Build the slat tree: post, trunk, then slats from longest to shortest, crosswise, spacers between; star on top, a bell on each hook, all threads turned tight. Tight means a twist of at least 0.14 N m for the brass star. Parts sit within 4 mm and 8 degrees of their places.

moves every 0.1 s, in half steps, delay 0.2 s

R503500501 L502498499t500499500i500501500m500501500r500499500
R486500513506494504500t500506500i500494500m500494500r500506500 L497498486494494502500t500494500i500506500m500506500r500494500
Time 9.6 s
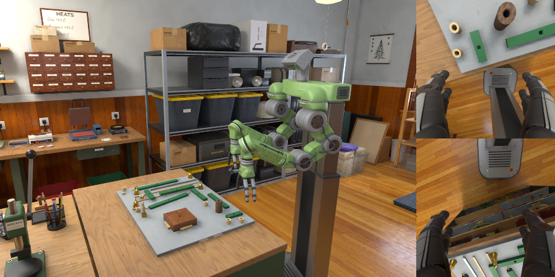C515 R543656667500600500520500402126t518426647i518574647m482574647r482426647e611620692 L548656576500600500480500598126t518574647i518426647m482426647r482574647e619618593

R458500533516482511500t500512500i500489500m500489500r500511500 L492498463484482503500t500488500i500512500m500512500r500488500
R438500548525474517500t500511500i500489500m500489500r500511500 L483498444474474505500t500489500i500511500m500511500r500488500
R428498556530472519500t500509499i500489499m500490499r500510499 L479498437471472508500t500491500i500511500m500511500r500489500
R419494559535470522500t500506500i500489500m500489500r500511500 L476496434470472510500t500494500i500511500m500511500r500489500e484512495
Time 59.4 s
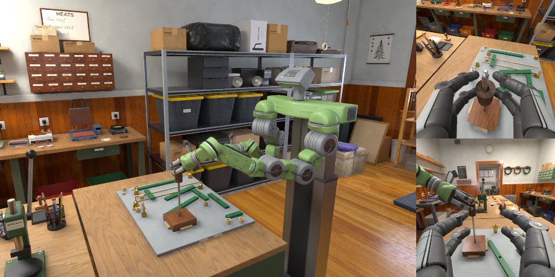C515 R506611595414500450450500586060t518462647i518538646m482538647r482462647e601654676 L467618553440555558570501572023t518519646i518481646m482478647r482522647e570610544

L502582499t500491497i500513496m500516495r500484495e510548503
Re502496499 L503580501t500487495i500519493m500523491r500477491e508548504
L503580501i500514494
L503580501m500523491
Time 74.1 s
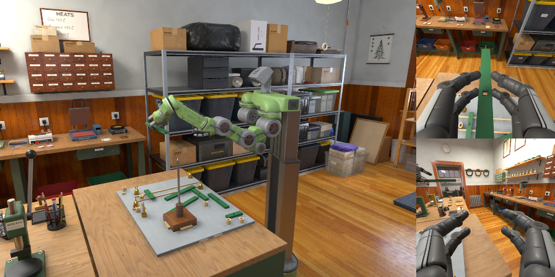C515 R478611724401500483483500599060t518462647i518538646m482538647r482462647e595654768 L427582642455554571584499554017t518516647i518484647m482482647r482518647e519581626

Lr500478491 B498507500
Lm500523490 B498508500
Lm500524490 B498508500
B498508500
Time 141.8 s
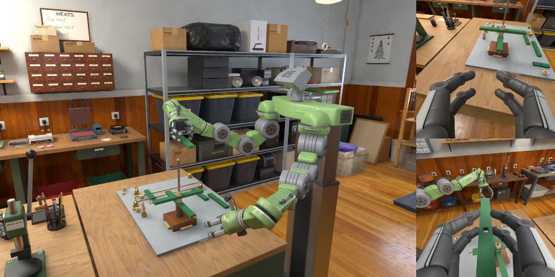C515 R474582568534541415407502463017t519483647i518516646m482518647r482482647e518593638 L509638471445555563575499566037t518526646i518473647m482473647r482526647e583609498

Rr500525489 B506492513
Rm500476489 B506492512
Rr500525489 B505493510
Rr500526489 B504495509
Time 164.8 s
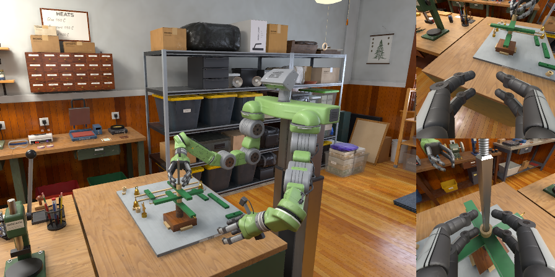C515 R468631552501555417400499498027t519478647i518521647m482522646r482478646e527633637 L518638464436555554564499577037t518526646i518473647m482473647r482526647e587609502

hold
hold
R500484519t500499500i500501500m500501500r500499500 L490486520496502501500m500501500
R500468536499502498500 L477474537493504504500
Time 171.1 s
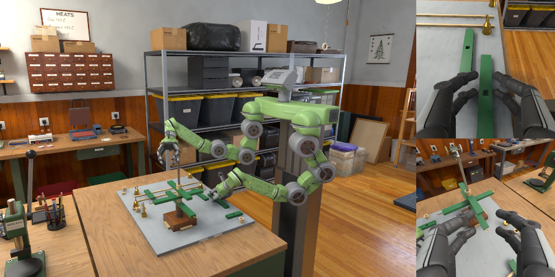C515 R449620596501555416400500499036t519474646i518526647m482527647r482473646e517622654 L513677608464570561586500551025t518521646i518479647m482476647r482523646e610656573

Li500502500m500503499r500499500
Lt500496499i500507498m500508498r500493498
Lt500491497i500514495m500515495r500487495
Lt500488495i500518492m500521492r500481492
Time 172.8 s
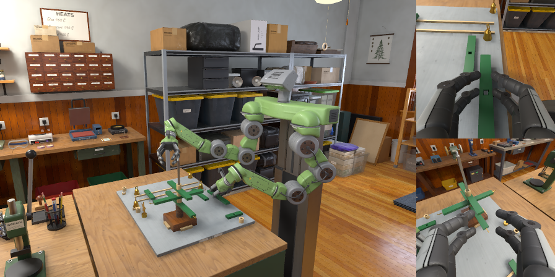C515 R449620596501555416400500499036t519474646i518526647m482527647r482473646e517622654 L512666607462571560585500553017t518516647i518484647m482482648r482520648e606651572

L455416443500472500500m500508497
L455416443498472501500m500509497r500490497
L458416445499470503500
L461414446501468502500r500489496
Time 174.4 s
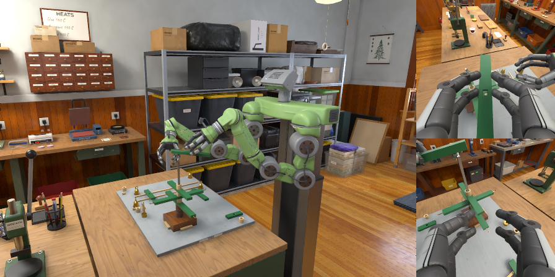C515 R449620596501555416400500499036t519474646i518526647m482527647r482473646e517622654 L476594563423560479472499596017t518517647i518484647m482481647r482518647e569614575

L469504460504474488500r500485495
L489522480501488496500m500515495r500484495
L500520494r500484494
Lm500516495
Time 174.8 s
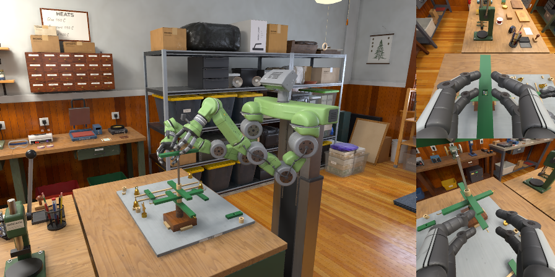C515 R449620596501555416400500499036t519474646i518526647m482527647r482473646e517622654 L466592552438570465450500587017t518517647i518484647m482481647r482518647e560602574

L503500501500500500500m500516494
Lr500483494
L502500499m500517494
hold
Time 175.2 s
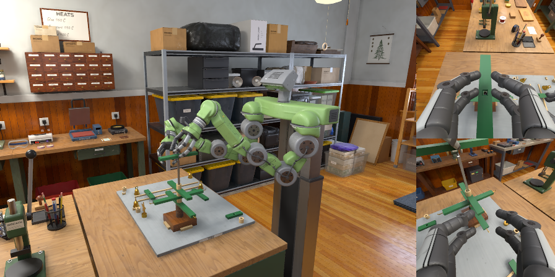C515 R449620596501555416400500499036t519474646i518526647m482527647r482473646e517622654 L466594551439571463449501586017t518517647i518484647m482481647r482518647e559604574

Lm500518493
L506498498r500483493
L506498498r500482493
Lm500519493
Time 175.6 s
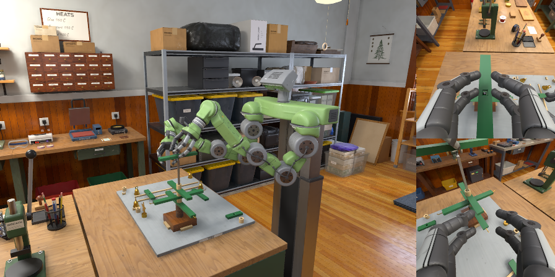C515 R449620596501555416400500499036t519474646i518526647m482527647r482473646e517622654 L466595551439571463449501586017t518517647i518484647m482481647r482518647e559604574

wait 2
Lm500520493r500481493
L504498499501500502500
L504500499m500520492r500481492
L504504499m500521492
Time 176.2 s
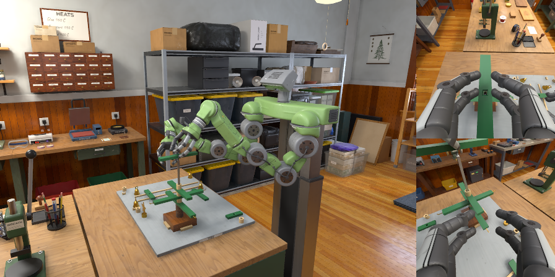C515 R449620596501555416400500499036t519474646i518526647m482527647r482473646e517622654 L466595551439571463449501586017t518517647i518484647m482482647r482518647e560604574

L502508499r500480492
L502510499
L504510499500502500500m500522491
L504508499
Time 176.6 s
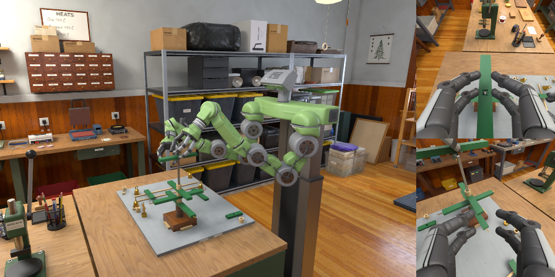C515 R449620596501555416400500499036t519474646i518526647m482527647r482473646e517622654 L466596551439570464449500586017t518517647i518484647m482482647r482518647e560605574

L504508499
L504510499r500479491
L504506499m500523491
Lm500523490
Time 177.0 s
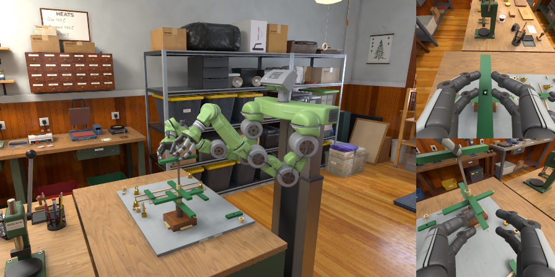C515 R449620596501555416400500499036t519474646i518526647m482527647r482473646e517622654 L466598551439570464450500586017t518517647i518484647m482482647r482518647e560607573

hold
Lr500478491
Lm500524490
L504510501t500498500i500501500m500508497r500492497
L504528501t500496499i500506498m500509497r500491497
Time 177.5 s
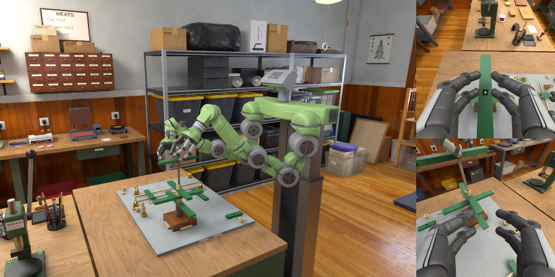C515 R449620596501555416400500499036t519474646i518526647m482527647r482473646e517622654 L466599551439570464450500586017t518517647i518484647m482482647r482518647e561607573

L502548499t500492497i500513495m500515495r500485495
L502562499t500488495i500518492m500522491r500478491
L504570499i500515493m500523490r500477490
L504570501i500508496
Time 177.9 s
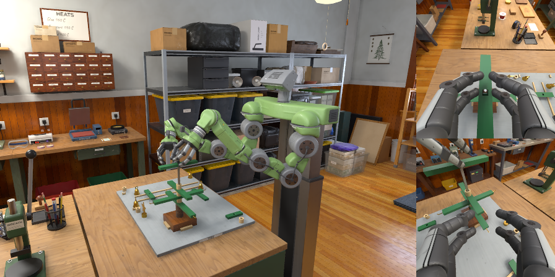C515 R449620596501555416400500499036t519474646i518526647m482527647r482473646e517622654 L466608551439570464450500586000t518508644i518495642m482482647r482518647e563614573

L503564501t500501500i500499501m500513495r500487495
L503554501t500505502i500493503m500507498r500493498
L502542499t500506502i500493503
L502532499t500501501i500498501m500510497r500490497
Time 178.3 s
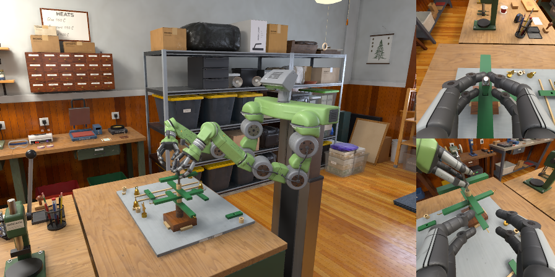C515 R449620596501555416400500499036t519474646i518526647m482527647r482473646e517622654 L466622551439570464450500586000t518510644i518494643m482481647r482519647e567623573

L504518499t500501500i500499500m500509497r500491497
Lt500505500i500493501m500503498r500498498
L504500499t500512501i500486502m500496499r500505499
Lt500513502i500485502m500493500r500507500
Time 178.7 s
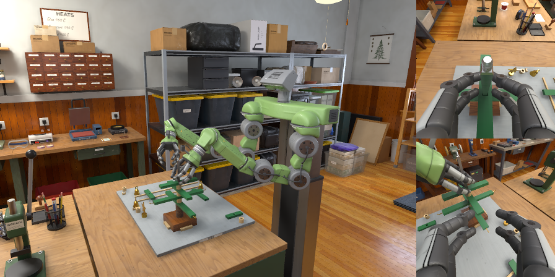C515 R449620596501555416400500499036t519474646i518526647m482527647r482473646e517622654 L466627551439570464450500586008t518513645i518489645m482481647r482519647e569625573

Lt500508501m500493500r500507500
Lr500504500
Lm500498500
hold
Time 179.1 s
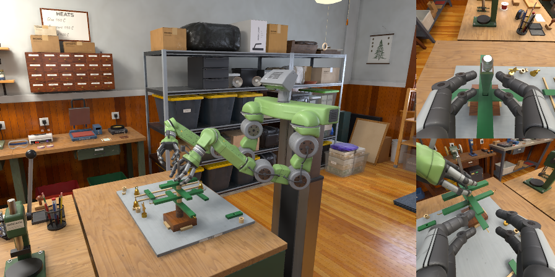C515 R449620596501555416400500499036t519474646i518526647m482527647r482473646e517622654 L466627551439570464450500586034t518525647i518475646m482474647r482526646e569625573

Li500499500
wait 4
L503500501
hold
L502498499
hold
hold
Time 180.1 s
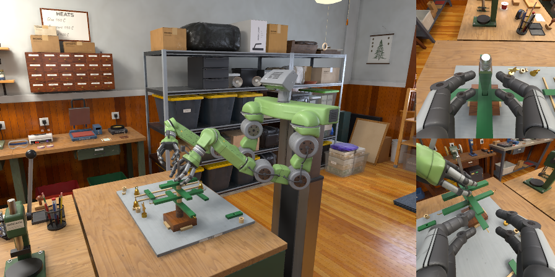C515 R449620596501555416400500499036t519474646i518526647m482527647r482473646e517622654 L465627552439570464450500586036t518526647i518474646m482474647r482526646e569625573

R514484485500498500500i500499500 L516482505t500501500i500499500r500501500
R526466470m500499500r500501500 L530460513e499494504
R541450452499496498500 L540438518t500501500e494488506
R549438439499494496500 L546422518501498502500
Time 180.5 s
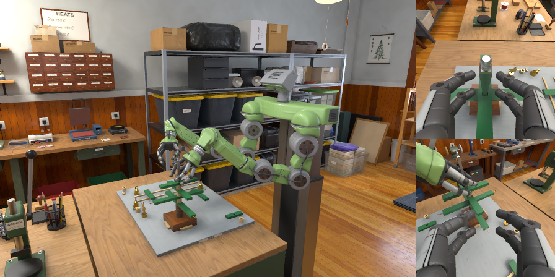C515 R450618594502554416400500498036t519474646i518526647m482527647r482473646e517621653 L467625552439570464450500586037t518526647i518474647m482474647r482527646e569625574

R553432433501494496500 L560414514500498513500
R557436432501494497500 L573418509498500524500
R567444429499494498500 L584422505494498534500
R576458430499494498500 L589424501493496536500
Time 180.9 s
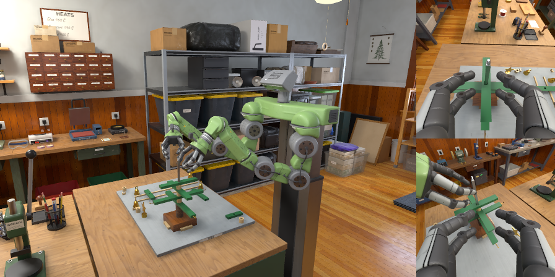C515 R460605581506555416400503495036t519474646i518525647m482526646r482474646e519615647 L477609556434566464449497586038t518527647i518473647m482474647r482527646e574623576

R583480434499492498500 L589428501494496538500
R588498436499492498500 L586428498494496538500
R590514442499492498500e523514486 L582430487491494537500e489556510
R593524450500492500500 L575434472490494533500
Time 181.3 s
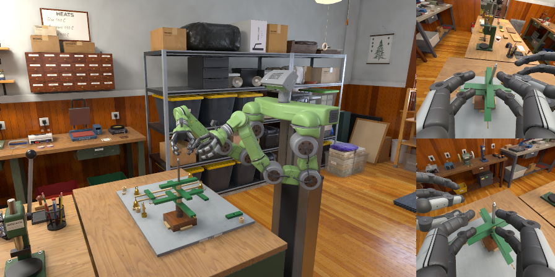C515 R476599566511555417401504490036t519474646i518525647m482526646r482474646e525615641 L495592557420544460450487586038t518527647i518473647m482474647r482527646e585632577

R590540459500494500500 L552454440487494523500
R590550465500494500500 L529476410484496510500
R592554471500492500500 L513498394489498498500
R587562477500492500500 L502520394493500485500
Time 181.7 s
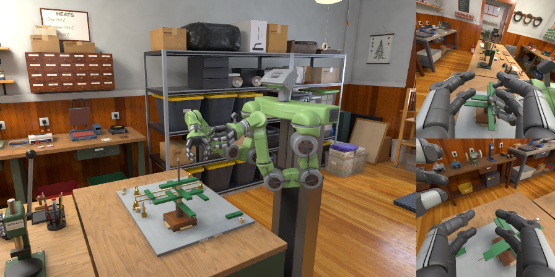C515 R496605556515555418401504486036t519474646i518525647m482526646r482474646e536625638 L508580547414523455451484585038t518527647i518473647m482474647r482527646e584639573

R582570485500492500500 L493544403500500475500e496492444
R577576491501492502500e527532510 L490562415508502468500e487488449
R570582495501494502500e524520509 L487572424512502462500e489480455
R565586499496494501500e529520518 L488576428516502459500e485476456
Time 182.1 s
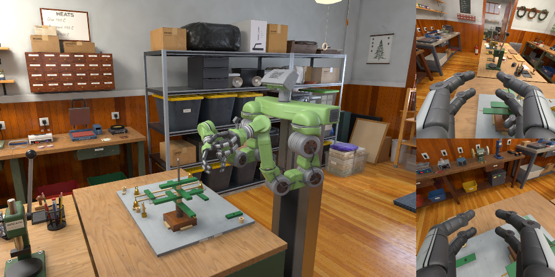C515 R512617551518555418402504481036t519474646i518525647m482526646r482474646e545634640 L508585527417530454450492586038t518527647i518473647m482474647r482527646e584638564

R563592504496496501500e529522524 L490578434516500461500e482476460
R561594507496498501500 L490572438515500463500
R559594507495498504500 L492556452511500471500
R556594509497496503500 L496538470508500480500
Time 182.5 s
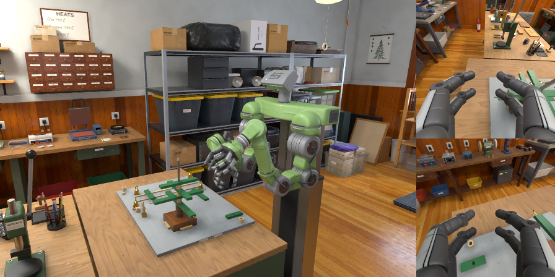C515 R527638550521556420403503476036t519474646i518525647m482526646r482474646e559646651 L505604510431560461449498586038t518527647i518473647m482474647r482527646e581632553

R553590505498494501500 L500518487503500490500
R546584505500496500500 L501504497
R529568505
R514548504500498500500
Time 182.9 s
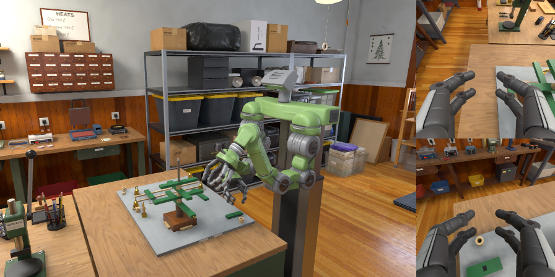C515 R539658551522554419403500474036t519474646i518525647m482526646r482474646e567653661 L504612504439571464450500586038t518527647i518473647m482474647r482527646e580630550

R504522501
hold
R501500502
hold
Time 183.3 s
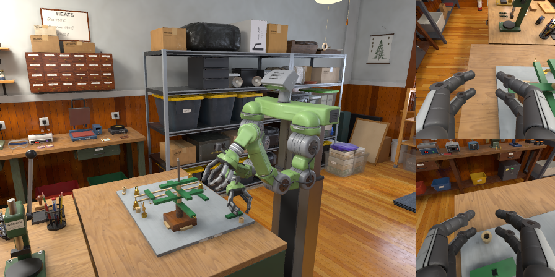C515 R542666552523554419404500473036t519474646i518525647m482526646r482474646e569655663 L504612504439570464450500586038t518527647i518473647m482474647r482527646e580630550

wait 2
L501498504
L499498504
R501498502
hold
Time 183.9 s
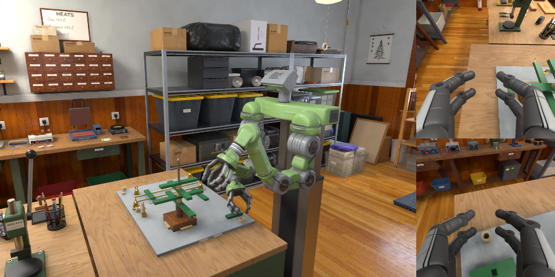C515 R542666552523554419404500473036t519474646i518525647m482526646r482474646e569655663 L504611504439570464450500586038t518527647i518473647m482474647r482527646e580630550

hold
R501500502
R501506502
R501520502501500502500
R501530502
